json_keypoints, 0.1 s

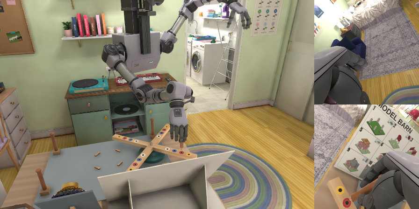R 710 -238 148, 5 -4 -100, 83 -55 6, 12, tips 15 33 124, 22 59 125, 5 60 124, -11 54 122, -30 56 110. L 499 402 567, 0 0 -100, -100 0 0, 96, tips 15 12 123, 26 -105 124, 5 -106 125, -16 -106 122, -40 -102 103. Base. Camera 1276 -794 678, -73 54 -42, 61 79 -3
{"right": {"points": [704.7, -232.6, 267.5, 696.9, -229.0, 146.8, 723.5, -246.3, 148.7], "thumb": [14.8, 32.8, 124.2], "index": [21.5, 59.3, 125.0], "middle": [5.0, 59.9, 124.4], "ring": [-11.4, 54.5, 121.9], "little": [-29.9, 55.8, 109.7]}, "left": {"points": [499.2, 402.4, 687.4, 441.3, 402.5, 567.4, 557.3, 402.5, 567.5], "thumb": [15.0, 12.0, 123.1], "index": [25.9, -105.4, 124.4], "middle": [5.0, -106.2, 125.3], "ring": [-16.1, -106.3, 121.7], "little": [-39.7, -102.0, 103.2]}, "base": [0.0, 0.0, 0.000]}

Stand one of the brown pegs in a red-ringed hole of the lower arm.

{"right": {"points": [704.8, -231.3, 263.5, 697.9, -229.4, 142.9, 721.0, -244.5, 144.5], "thumb": [14.8, 35.7, 123.0], "index": [21.6, 57.0, 124.3], "middle": [5.0, 59.8, 124.3], "ring": [-11.9, 55.3, 121.9], "little": [-29.9, 55.7, 109.7]}, "base": [0.1, 0.1, 0.000]}
